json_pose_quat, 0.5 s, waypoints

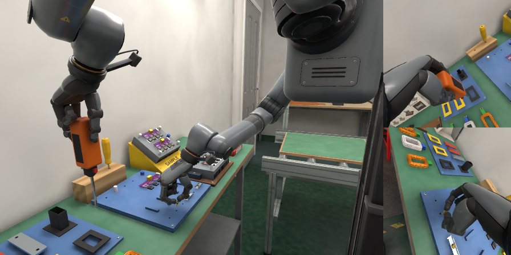R 409 174 27, -4 -3 -100, 71 71 -5, 0, tips 17 34 108, 24 53 109, 6 44 69, -13 41 62. L 484 390 289, -3 -2 -100, -100 -9 3, 35, tips 15 -21 123, 26 -71 124, 6 -73 124, -14 -43 57. Base. Camera 39 665 414, 51 -82 -24, -85 -52 -2
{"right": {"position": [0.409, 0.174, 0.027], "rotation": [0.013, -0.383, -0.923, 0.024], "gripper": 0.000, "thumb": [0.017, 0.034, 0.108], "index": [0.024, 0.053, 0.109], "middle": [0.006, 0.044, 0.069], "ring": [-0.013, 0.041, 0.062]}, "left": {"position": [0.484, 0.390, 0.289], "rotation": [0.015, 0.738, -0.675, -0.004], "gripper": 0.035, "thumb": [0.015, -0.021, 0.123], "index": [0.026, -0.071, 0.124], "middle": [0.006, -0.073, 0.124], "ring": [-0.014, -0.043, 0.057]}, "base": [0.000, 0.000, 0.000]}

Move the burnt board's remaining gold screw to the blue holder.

{"right": {"position": [0.409, 0.176, 0.017], "rotation": [0.011, -0.387, -0.922, 0.018], "thumb": [0.017, 0.036, 0.107], "index": [0.024, 0.051, 0.107], "middle": [0.006, 0.044, 0.070]}, "left": {"position": [0.484, 0.389, 0.291], "gripper": 0.020, "thumb": [0.023, -0.072, 0.099], "index": [0.024, -0.043, 0.115], "middle": [0.006, -0.046, 0.113], "ring": [-0.013, -0.043, 0.057]}}
